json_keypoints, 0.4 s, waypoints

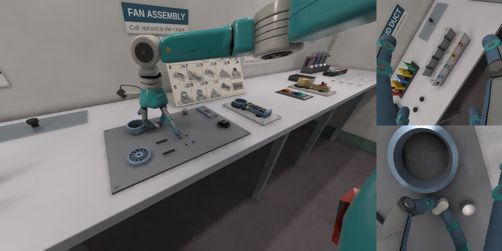R 518 -214 12, 5 0 -100, 21 -98 1, 9, tips 0 -12 123, 93 0 111, 0 11 123, -96 0 109. L 268 372 368, 69 -37 -62, -46 -89 1, 126, tips 0 73 123, 73 0 123, 0 -73 123, -73 0 123. Base. Head -38 32. Camera 147 -55 247, 67 -53 -52, -62 -79 0
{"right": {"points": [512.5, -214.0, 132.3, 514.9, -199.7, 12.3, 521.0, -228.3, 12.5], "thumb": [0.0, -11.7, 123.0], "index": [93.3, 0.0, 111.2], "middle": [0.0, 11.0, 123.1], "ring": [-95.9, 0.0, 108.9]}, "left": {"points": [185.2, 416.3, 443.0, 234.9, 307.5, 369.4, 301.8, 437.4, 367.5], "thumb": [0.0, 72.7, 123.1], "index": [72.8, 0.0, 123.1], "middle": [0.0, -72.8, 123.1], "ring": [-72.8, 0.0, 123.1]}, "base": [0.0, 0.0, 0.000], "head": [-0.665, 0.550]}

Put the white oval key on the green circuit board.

{"right": {"points": [506.9, -228.4, 172.8, 510.2, -218.6, 52.8, 514.3, -238.2, 53.0], "thumb": [0.0, -3.7, 120.0], "index": [84.0, 0.0, 117.7], "middle": [0.0, 1.0, 117.9], "ring": [-86.4, 0.0, 116.6]}, "left": {"points": [184.5, 416.3, 443.2, 234.2, 307.5, 369.6, 301.1, 437.4, 367.8]}, "base": [0.4, 0.0, 0.000]}
